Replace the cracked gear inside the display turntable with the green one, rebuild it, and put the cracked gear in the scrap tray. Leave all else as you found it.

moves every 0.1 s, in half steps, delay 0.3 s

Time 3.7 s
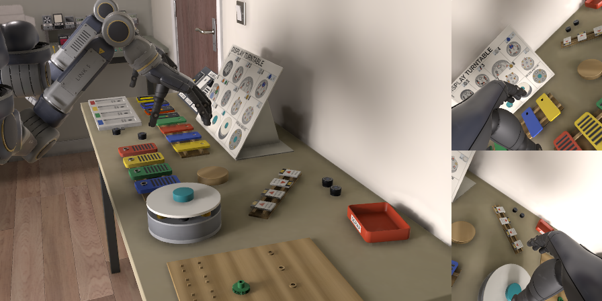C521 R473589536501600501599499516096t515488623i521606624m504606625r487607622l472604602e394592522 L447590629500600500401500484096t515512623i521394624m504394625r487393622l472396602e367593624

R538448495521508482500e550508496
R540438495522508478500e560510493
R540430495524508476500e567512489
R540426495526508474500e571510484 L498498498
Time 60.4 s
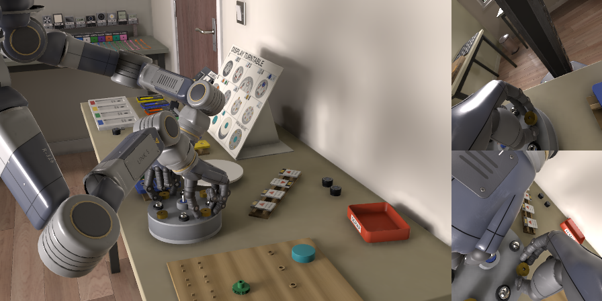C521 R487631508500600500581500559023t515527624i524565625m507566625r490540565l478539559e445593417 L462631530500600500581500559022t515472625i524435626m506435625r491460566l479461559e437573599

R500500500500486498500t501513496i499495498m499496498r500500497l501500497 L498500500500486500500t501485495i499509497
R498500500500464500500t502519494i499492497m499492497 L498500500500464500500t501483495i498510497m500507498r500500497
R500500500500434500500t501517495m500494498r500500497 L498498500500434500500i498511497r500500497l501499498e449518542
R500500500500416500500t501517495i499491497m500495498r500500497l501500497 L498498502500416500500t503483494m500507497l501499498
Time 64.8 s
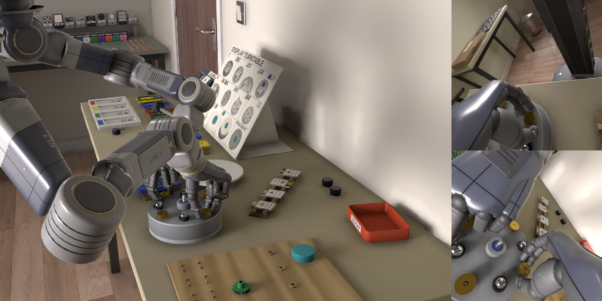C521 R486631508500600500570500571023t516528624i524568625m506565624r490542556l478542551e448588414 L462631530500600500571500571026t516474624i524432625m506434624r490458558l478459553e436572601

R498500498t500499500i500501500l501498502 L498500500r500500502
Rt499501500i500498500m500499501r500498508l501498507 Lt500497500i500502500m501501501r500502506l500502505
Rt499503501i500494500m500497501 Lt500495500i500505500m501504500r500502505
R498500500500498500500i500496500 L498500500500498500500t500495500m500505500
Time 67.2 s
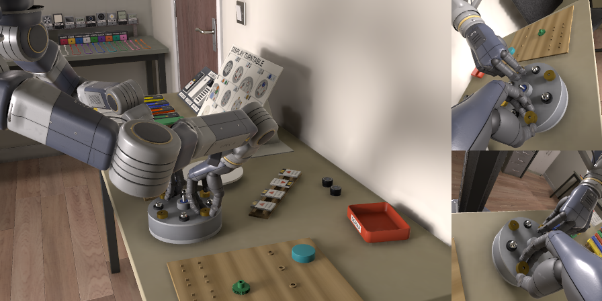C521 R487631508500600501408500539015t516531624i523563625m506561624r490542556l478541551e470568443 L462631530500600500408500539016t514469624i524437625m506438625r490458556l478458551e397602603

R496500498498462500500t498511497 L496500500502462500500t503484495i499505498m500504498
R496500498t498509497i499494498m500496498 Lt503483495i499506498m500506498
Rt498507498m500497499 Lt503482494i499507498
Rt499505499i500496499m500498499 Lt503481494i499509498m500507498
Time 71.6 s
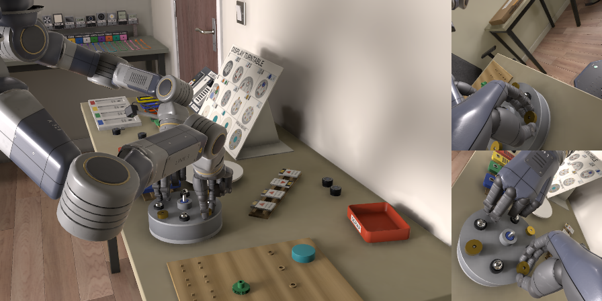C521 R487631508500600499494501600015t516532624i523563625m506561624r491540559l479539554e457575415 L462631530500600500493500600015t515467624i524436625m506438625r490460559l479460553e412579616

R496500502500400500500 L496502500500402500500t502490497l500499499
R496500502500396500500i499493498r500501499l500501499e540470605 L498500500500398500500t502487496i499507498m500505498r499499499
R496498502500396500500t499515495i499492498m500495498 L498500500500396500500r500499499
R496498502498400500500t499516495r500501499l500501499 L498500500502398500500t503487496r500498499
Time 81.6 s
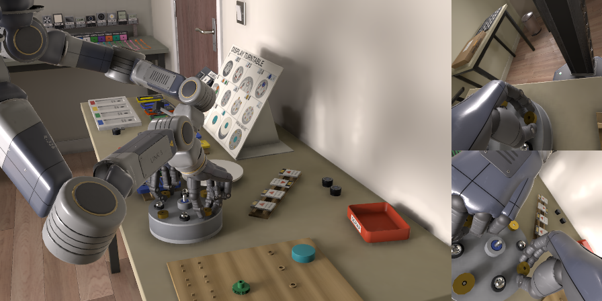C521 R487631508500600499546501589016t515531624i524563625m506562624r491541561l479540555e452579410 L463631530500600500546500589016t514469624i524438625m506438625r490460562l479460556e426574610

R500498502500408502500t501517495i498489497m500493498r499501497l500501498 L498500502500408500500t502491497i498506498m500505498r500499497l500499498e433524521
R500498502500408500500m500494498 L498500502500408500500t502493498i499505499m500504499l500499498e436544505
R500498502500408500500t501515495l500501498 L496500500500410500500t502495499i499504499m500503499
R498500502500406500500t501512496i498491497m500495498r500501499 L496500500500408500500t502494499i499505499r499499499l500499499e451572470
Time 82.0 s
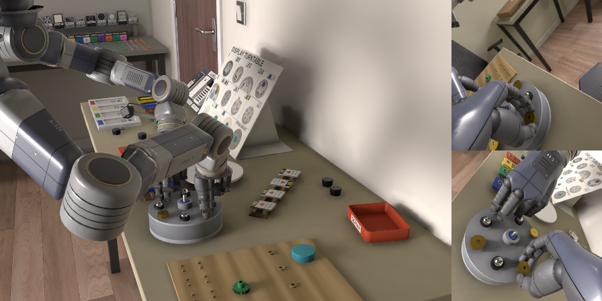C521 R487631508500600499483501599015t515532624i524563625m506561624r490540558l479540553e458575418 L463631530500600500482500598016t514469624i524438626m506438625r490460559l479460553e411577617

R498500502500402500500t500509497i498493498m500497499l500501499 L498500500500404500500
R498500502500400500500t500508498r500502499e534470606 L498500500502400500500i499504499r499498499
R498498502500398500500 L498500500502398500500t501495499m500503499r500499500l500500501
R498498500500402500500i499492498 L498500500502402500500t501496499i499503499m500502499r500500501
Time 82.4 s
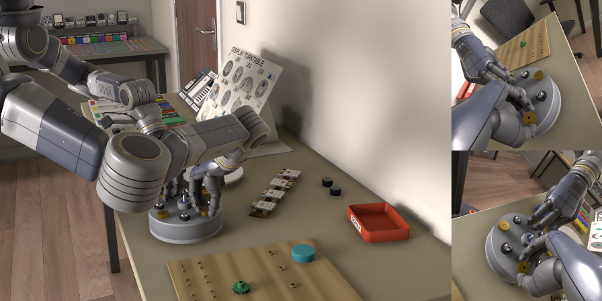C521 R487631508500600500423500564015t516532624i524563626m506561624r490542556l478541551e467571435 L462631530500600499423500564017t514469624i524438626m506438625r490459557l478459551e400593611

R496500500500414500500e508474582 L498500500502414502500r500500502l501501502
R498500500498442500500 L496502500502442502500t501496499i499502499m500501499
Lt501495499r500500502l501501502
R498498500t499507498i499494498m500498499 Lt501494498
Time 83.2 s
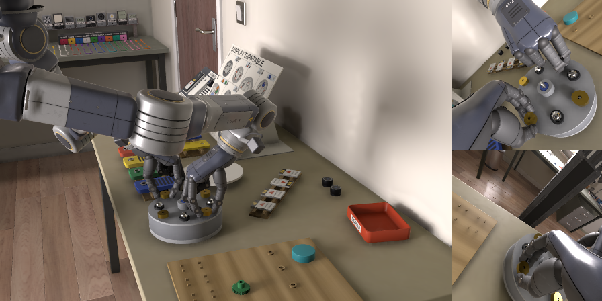C521 R487631509500600500402500479016t515532624i524564626m506562624r490543556l478542551e471564457 L462631530500600500402500479017t515470624i524437625m506438625r490458560l479460554e399611587

R496498500500512500500t500499500i500501500m500501500 L498498502500514500500t500501500i500499500m500499500r500500501l500501501
R498498500500532500500t500499500i500502500m500502500 L498498502500530500500t500502500i500498500m500497500
R498500500500552500500t500497500i500503500m500503500 L498500502500552500500t499503500i500497500m500496500
R498500498500570500500t500496500i500504500m500504500e495518438 L498500502500570500500t499503500i500496500m500496500
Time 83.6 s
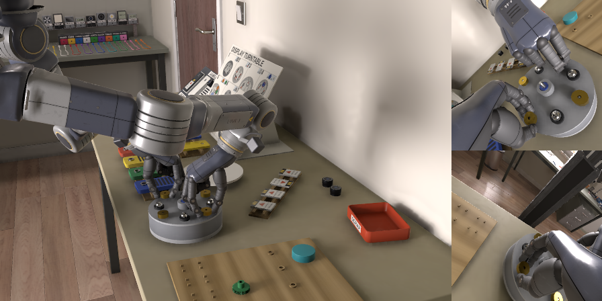C521 R487631509500600500402500482017t515531624i524564626m506562625r490543556l478542551e471565456 L462631530500600500402500482017t515470624i524437626m506438625r490458558l478459553e399611589

R498500498500584498500t500497500m500503500 L498500500500584500500
R498498496500590498500 L498500498500592502500t500501500i500497500m500498500r500500502l501500502
R498500496500592500500t500499500r500499502l500499501e471526408 L498500498500596502500
R500500496502592500500r500498504l500498504 L498500498498594500500m500499500
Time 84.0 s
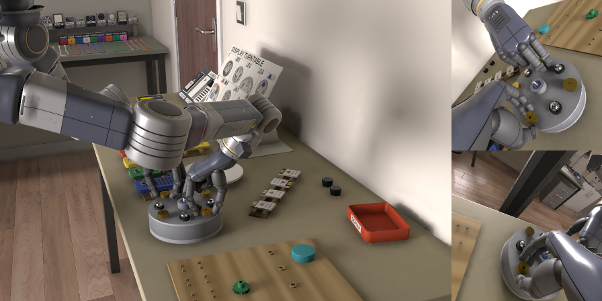C521 R487631509500600500403500525024t514528624i525568626m507566625r490543556l478542551e470569443 L462631531500600500403500524024t515473624i524434626m506434625r490458559l478460554e398601604

R500500498502590500500i499500500r500499504l500499503e461522419 L500500498498590500500i500499500
R498500498500588500500r500500503l500500503 L500500498498588500500e553440516
R498500498500588500500r500500502l501500502 L500500498498588500500
R498500498502588500500 L500498498498588500500
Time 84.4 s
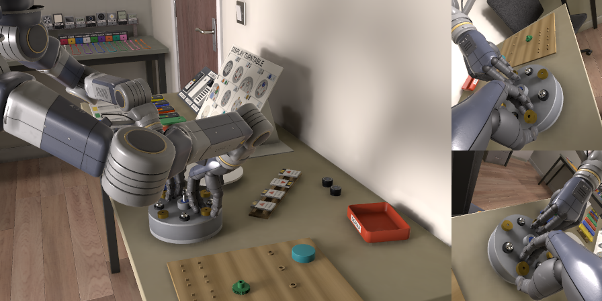C521 R487631508501600500442501581026t514527624i525569626m507567625r490542558l478540553e462574424 L462631531500600501441499581027t515474624i524432625m506433625r490458561l479460556e407580618

R496500498502584500500r500499501e467514460 L500498498500586500500
R496500498500580500500e468528478 L500498496500582500500r500501500
R498500498500580502500 L500500498500580500500r500500502l500500502
R500500500500582500500 L498500498500580500500i500501500
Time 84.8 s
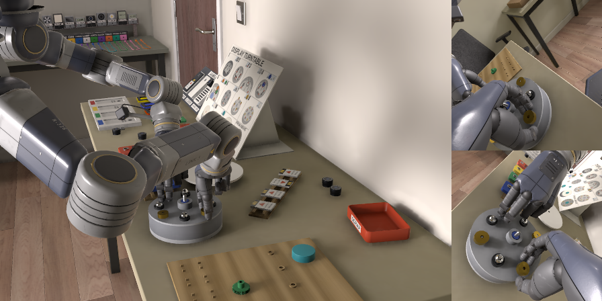C521 R487631508501600500504500600026t514526624i524568626m507567625r490541561l478540555e454577412 L463631531500600500503500600027t515474624i524431625m506432625r490458561l479460556e419575614

R498498500500582500500r500500501 L498500498500580500500r500500502e566480449
R498498500500576500500 L498498498500576500500r500500502l500500502
R500498500500550498500m500501501r500500502l500500501 L498498500500548500500
R500500498498520498500t501499500r500500502l500500502 L498500500500518500500r500501501
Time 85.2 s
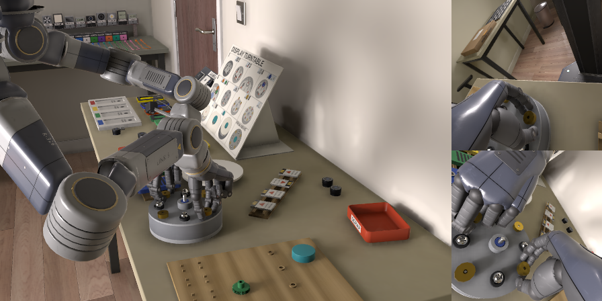C521 R487631508500600500560500580026t514526624i524568626m507567625r490541561l478540555e448586412 L463631530500600500560500580027t515474624i524432625m506432625r490458563l479460558e433572604

Rr500500502 Lr500501501l500501501
Ri500499500r500500502l500500502
Rt500503500i500495500m500496500r500499502l501499502 Lt500497500i500503500m500503500r500501501
R500500500500498500500t500505500i500494500m500494500 Lt500496500i500505500m500505500
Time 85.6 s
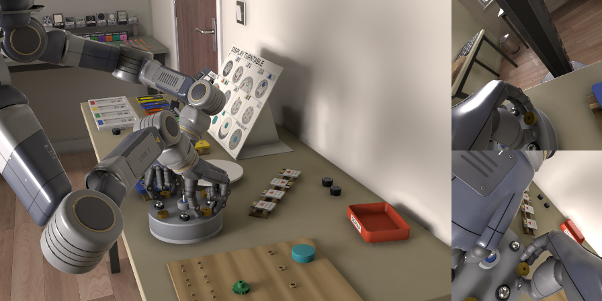C521 R487631508500600500581500559027t515526624i524569626m507568625r490541563l478540557e447590416 L463631530499600500581501559027t515474624i523432625m506432625r490459565l478460559e438571600

Ri500494500 L498500498500498498500t500496500i500505500l501500500
R498498500500498500500t500504500i500495500m500495500 L498498498500496498500t500496500i500505500m500505500
R498498500500496500500t500504499i500497499m500498499 L498498500500496500500t501500500i500501500m499500500
R498500500500492500500t501512496i499494497m499496497r500501498l500500498 L498500500500492500500t501493498i500503499m500502499r500500499l500500499
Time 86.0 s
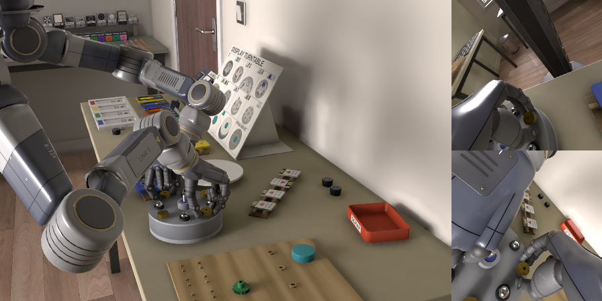C521 R487631508500600500581500559021t515528624i524564626m507564626r490540566l479539559e447590416 L463631530500600500581500559021t515471624i524436625m506436625r490460566l478461560e437571600

R498500500500482500500t502519494i498491497m499493496r500500497 L500500500500482500500t502486495i499507497m500506497r500500497l500500497
R498498500500454500500t502519494i498491497l501500497 L498498500500456500500t502481493i498509496m500509496l501500497e470506530
R498498500500426500500t502519494i499490497m500493497r500500497 L498498500500428500500t502482494i498509497r500500497
R498500500500416500500t501512497i499492498m500496499r500500497l501501498 L498498502500416500500i498510497r500500497l501499497
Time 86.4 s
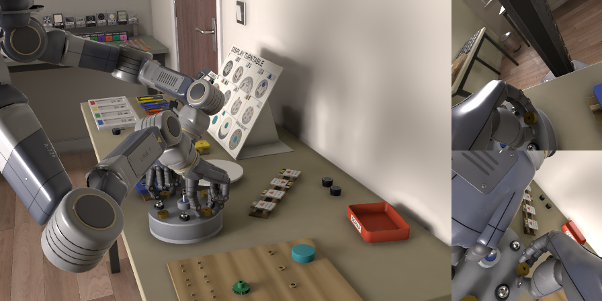C521 R487631508500600500577500563017t515530624i524562625m506561624r490540565l479539558e447589415 L463631530500600500577500563018t515470624i524437625m506437625r490460566l479461559e436572601

R500500500500418500500t501514496i499491497m500495498l500500498 L496498502500416500500e432514548
R498498500500418500500t501516495i498490497m500494498r500500497l500500498 L496498502500416500500i499511497r500500497
R498498502500414500500t501518494i498489496m500493497l500500498 L498498502500416500500r500500497l500500498
R498498502500412500500r500501497l500501498 L496500502500414500500
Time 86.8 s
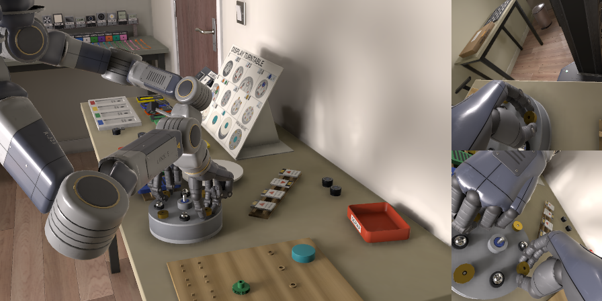C521 R487631508500600499535501594016t515531624i524562626m506561624r490540561l479540555e453577411 L463631530500600500535500594015t515468623i523437625m506439624r490460562l479461556e423575612

R498498500502408500500l500501498 L496500502500410500500r500499497l500500498e435536509
R498498500502406500500 L496500500502408500500e437558493
R498498502500406500500r499501498l500501499 L496500500502406500500
R498498502498404500500 L496500500502404500500r499499499l500499499
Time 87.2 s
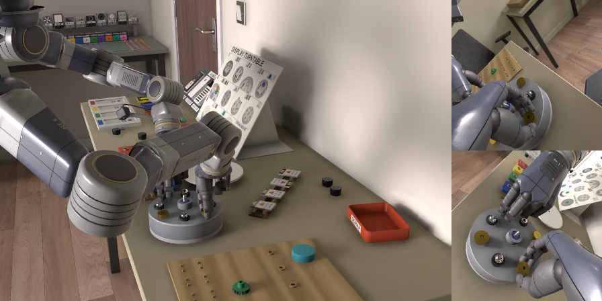C521 R487631508500600499472501596015t516531624i523562625m506560624r490540558l479540553e460575420 L463631531499600500471500596015t515468623i524437625m506439624r490460559l479460553e409579617

R498498500498400500500e536472603 L496498500500402500500
R498496500500398500500 L498496500502398498500
R498494500498406500500t500517494i499488496r500502499l500501499e518468595 L498496500502404500500r500498499l500499499
R496494500498420500500 L498494500502420500500
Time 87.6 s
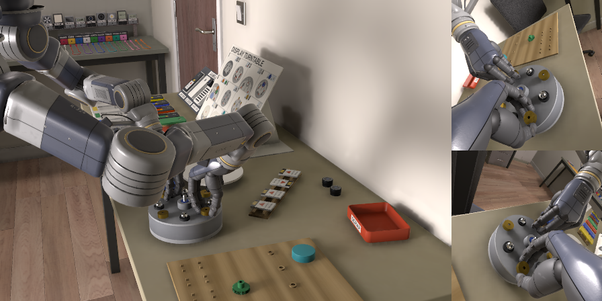C521 R487631508500600500415500553015t516531624i523563625m506560624r490541557l478541552e469570439 L462631531499600500416500554015t515468623i524438625m506439624r490459557l479460552e399596608

R496492498498440500500 L496494500502442500500
R496492498498462500500 L496492500502464500500
R496492498498480500500 L496492500502480500500
hold
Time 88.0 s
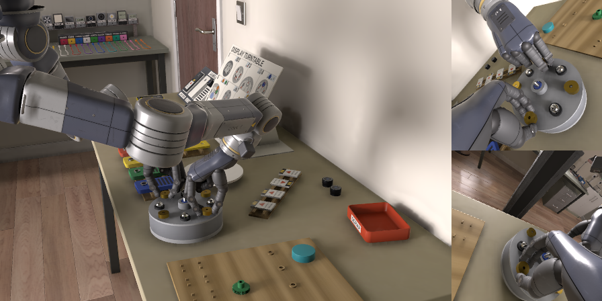C521 R487631509500600501400500492015t516531624i524563625m506561625r490543556l478542551e471566455 L462631530500600499400500492015t515469624i524438625m506439624r490457556l478458551e399610590

Lt502481494i498511496m499508497
hold
R496492498
R496494498500504498500t500509498i499494499m500497499 L496496500502504500500t501491497i499506498m500504498
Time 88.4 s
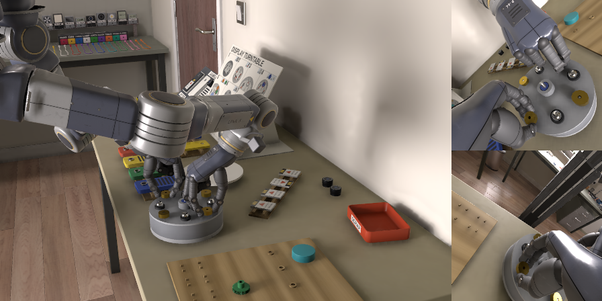C521 R487631509499600500402500479015t515531624i524562625m506561625r490543556l478542551e471565457 L462631531500600499402500479015t515469624i524438625m506439625r490457556l478458551e399611587

R498498500500512498500t500501500i500501500m500500501 L498500500502512500500t500500499i500501500m501500500
R498500500500528500500t500499500i500502500m500501500e501502486 L498500500500528500500t500502500i500498500m501498500
R498500500500548500500t500498499i500503499m500502499 L498500500500548500500t500502500i500497500m500497500
R498500500500566500500t500497500i500504500m500504499 L498502500500566500500t500503500i500496500m500496500
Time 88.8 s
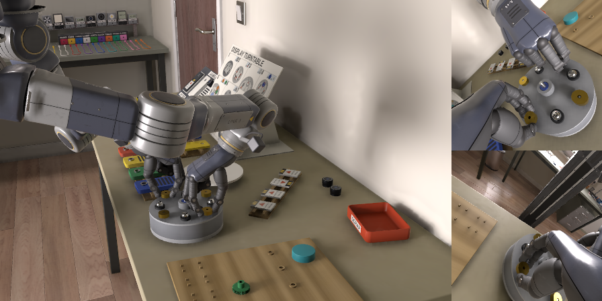C521 R487631509500600500402500481016t515531624i524563626m506561625r490543556l478542551e471565456 L462631531500600500402500481016t515469624i524437625m506439625r490457556l478458551e399611588

R500502498500582500500t500497500e488524425 L498502500500582502500
R500500496500590500500 L498500498500590502500i500497500m500497500r500501502l500501501
R498500496500592500500m500502500r500498502l500498502e472526406 L498500498498592500500r500502504l500501503
R498500496502592500500r500499504l500499503 L500500500498592500500l500501504
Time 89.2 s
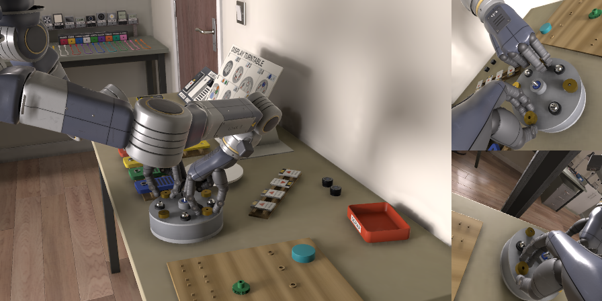C521 R487631509500600500402500522023t515528624i524566625m506564625r490543556l478542551e470569445 L462631531500600500402500522023t515472624i524434626m506435625r490457556l478458551e398601603

R498498498500590500500m500502500r500499503l500498504 L500500500500590502500m500499500r500501504l501501503e552414544
R500498498500590500500r500499502e462516425 L502500498500590500500r500500502
R500500498500590500500r500499505l501498503 L502500498498592500500r500500502l501500501
R498500498500590500500r500499505l501499503 L500500498498590500500i499500500l500500501
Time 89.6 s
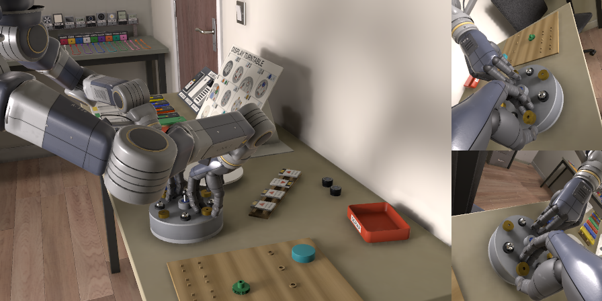C521 R487631509500600500439500579026t515526624i524568626m506567625r490542558l478541553e463574425 L462631531500600501439499579026t515473624i524432625m506433625r490459560l478460554e406582617

R496500498500588500500i499501499l501499503e464514457 L498498498498588500500
R496500498502586500500r500500502e464528473 L498498498500586500500t500501500r500500501l500501501
R496498500502584500500i499501500r500500502l500500502e467538491 L498498496500584500500r500500502l500500501
R498498500500582500500 L498500496500582500500l500500502
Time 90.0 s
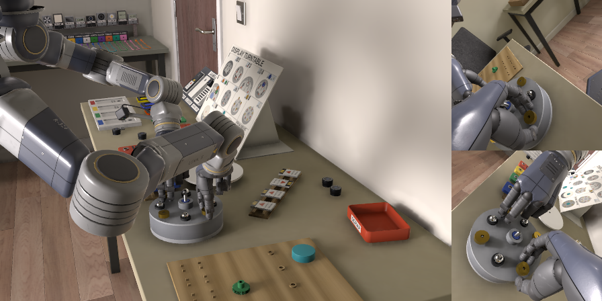C521 R488631508500600499502501600027t515526624i524567626m506568625r490541563l478539557e454577413 L463631531500600500502500600026t515473624i524431625m506432625r490459562l478460556e419575614

R500498498498580500500 L498500498500580500500r500500502
R500498498498576498500 L498498500500576500500t500500501r500500502l501501502
R500498500500550498500 L498498500500548500500l501500501
L498500498500516500500l501500501
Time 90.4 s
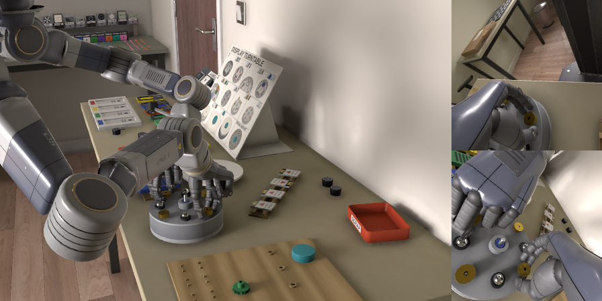C521 R487631508499600500560500580027t515526624i523569625m506568625r490541565l478539559e448586413 L463631530500600500560500580027t515474624i523431625m506432625r490459564l478460557e433572604

R498500500498504500500 L498500500r500501501l500500501
hold
hold
hold
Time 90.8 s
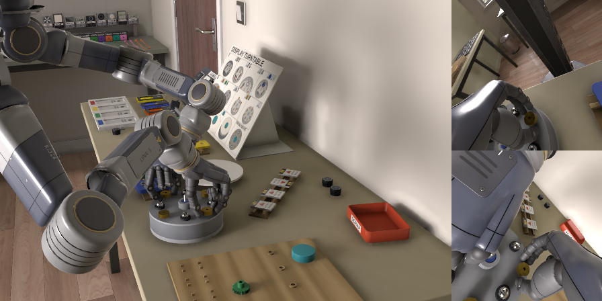C521 R487631508500600500581500559027t515526624i523568625m506568625r490541565l478539559e447591417 L463631530500600500581500559027t515474625i523431625m506432625r490459565l479461559e438571600

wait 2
R500498498
hold
R498498498
hold
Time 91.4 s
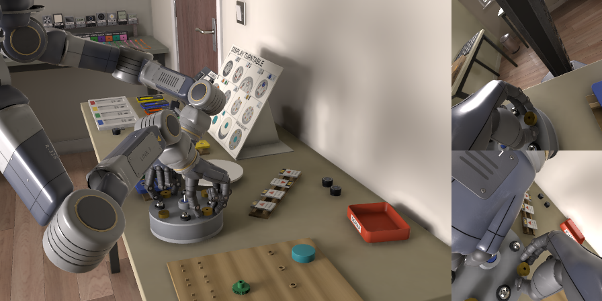C521 R487631508500600500581500559027t515526624i523568625m506568625r490541566l478539559e447591417 L463631530500600500580500559027t515474625i523431625m506432625r490460566l478461559e437571600

hold
R498500498500498500500t500504500i500495500m500496500 Lt500494500i500505500m500505500
hold
R498500500500498500500t500504500i500495500m500496500 L496498498500498500500t500494500i500505500
R498498500500496500500t500504500m500496500 L496500498500496500500t500498499i500501500m501500500
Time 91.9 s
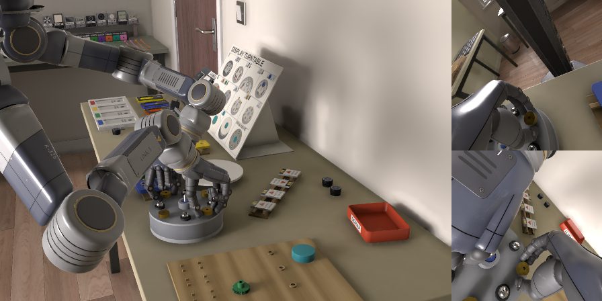C521 R487631508500600500581500559026t515526624i523568625m506568625r490541566l478539559e447591416 L463631530500600500580500559026t515473625i523432625m506433625r490460566l478461559e437571600

R498498500500490500500t500499500i500499500m500501500 L498500500500490500500t501491497i500503499m500502499r500500499l500500499
R498498500500480500500t501505499i500497499m500499500 L498500500500480500500t502484495i499507498m500506498r500500497l501500497e489500513
R496500500500452500500t501511497i499494498m500497498r500500497l501501497 L498500500500454500500t502479493i499509497m499508497
R496500498500426500500t501514496i499493498m500494498 L496498500500426500500i499509497r500500497
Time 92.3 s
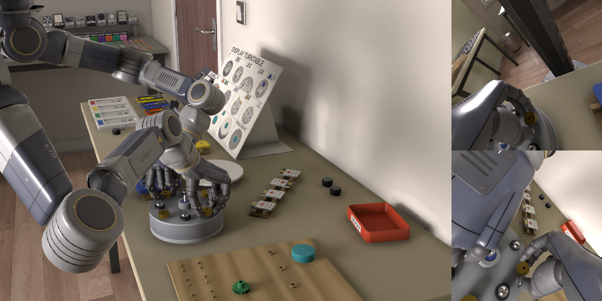C521 R487631508500600500578501562019t515529625i524564626m506563625r490541566l478539559e447590416 L463631530500600500578500563019t515470624i523436626m507437625r490460566l478461559e437572600

R500500498500416500500t501514496i499493498r500500497 L496498500500416500500t503483495r500500497l501499498e432518552
R500498500500416500500t501515495i499492497m499493497r500500497l501501498 L496498500500416500500t504481494i499509497m500507497l501499498
R500498500502418500500t501517494i499491497m499492497l500500498 L496498500500416500500r500500497l500500498e435508541
R500498500502414500500r500500497l500500498 L496498500500414498500i498509497r500500497l500500498
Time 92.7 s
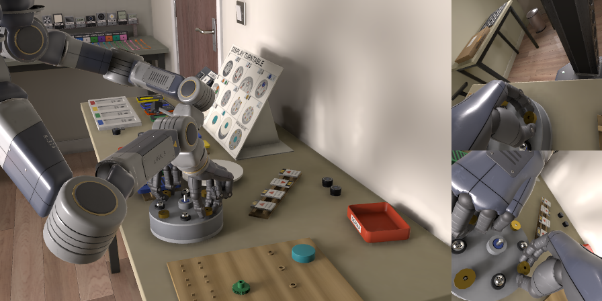C521 R487631508500600499541501591016t516532624i523563625m507563625r490541563l479540556e451580411 L463631530500600500541500591015t513468624i524437625m506439624r490460562l479461556e426575609

R500498502502410500500t501517494i499490497m500492497r500500497l500500498 L496500500500412500500l500500498e436520523
R498498502500408500500l500501498 L496500500500410500500e434546505
R498498502500408500500r500501497l500501498 L494500500500408500500r500499498l500499498
R498498502500406502500 L494500498502406500500e448570472
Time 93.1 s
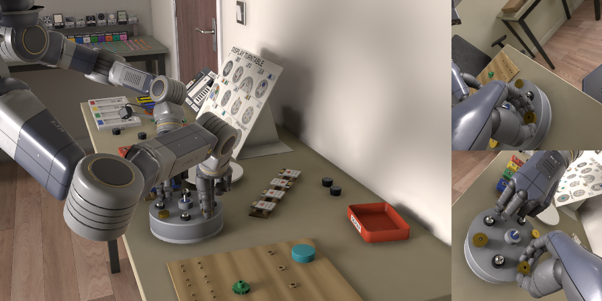C521 R488631508500600500478501597016t516532624i524563625m506563624r490541560l479540554e458576417 L463631531500600500477500597015t513468624i524437625m506439624r491460559l479460553e412577617

R496498502500402500500 L496500498502404500500
R496496500500400500500r500501499l500501499 L496498498500402498500t505482494i499510497r499499499l500499499
R496496500498398500500e528466606 L496496498502400498500
R496494500498408500500 L498494498502406500500
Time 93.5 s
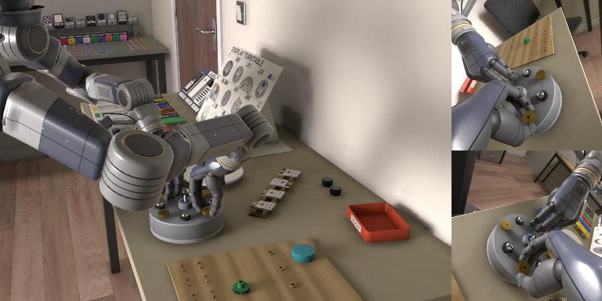C521 R488631508501600500420500559016t516532624i524563625m506563624r490541557l478541552e467572434 L463631531499600500420499559015t513467624i523437625m506438624r491459557l479459552e400592611

R496492500498422500500 L496494498502420500500r500498499
R494492500498442500500 L496494498502444500500
R494490498498464500500e503482534 L496492498502466500500
R496490498498482500500 L498492500502482498500
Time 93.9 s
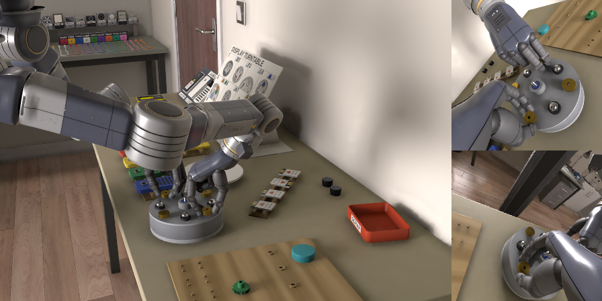C521 R488631509500600501400500496016t516532624i525563625m506563625r490542556l478542551e471566453 L462631531499600499400499495015t514468624i524437625m506439624r490458556l478458551e398609592

hold
hold
hold
R496496500500508500500t500513496i498493498m500494498r500501499 L498496500500508500500t503487496i498507498m500505498
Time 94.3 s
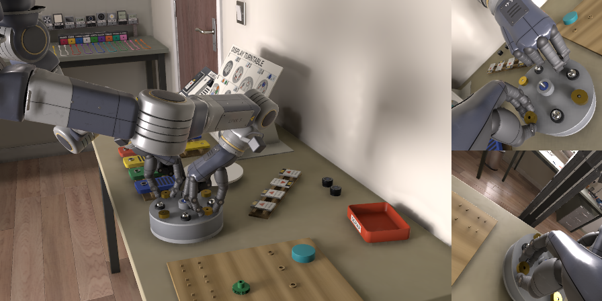C521 R488630509500600500402500479016t516532624i524563625m506563625r490542556l478542551e472564457 L462631531500600500402500479015t515468624i524437625m506439625r490457556l478458551e399612586

R496500500500518500500t500504499i499498499m500498499r500501500 L498500500500518500500t501496499i500502499m500501499
R496500500500538498500t500499500i500501500m500501500r500499500 L498500500500538500500t500501500i500499500m500499500
R498500500500558498500t500498500i501502500m500502500r500499500 L500500498500558500500t499502500i500498500m500497500e497460568
R498500498500574500500t500497500i500504500m500504500 L500500498500576500500t500503500i500497500m500496500
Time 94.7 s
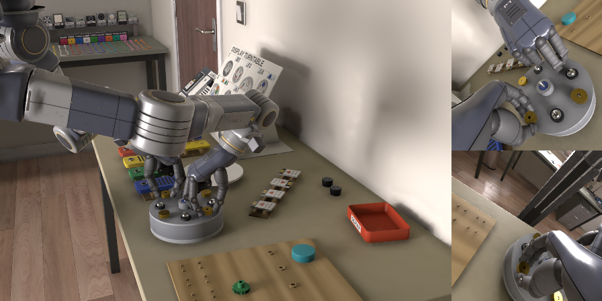C521 R488631509500600500401500485017t516531624i524563625m507563625r490543556l478542551e471565456 L462631531500600500401500485016t515468624i524436625m506439624r490457556l478458551e398611588

R500500498500586500500i500503500e485524417 L498500500500588500500t500503500i500496500m500495500
R500500496502592500500 L498500500500592500500t500503500i500498500
R500498496502594500500t500499500i500501500r500499504l500500502e471526408 L498500500500592502500t500503500r500501502l500501501
R498498496500592500500t500499500m500501500l501498505 L498500500500590502500r500502504l500501504
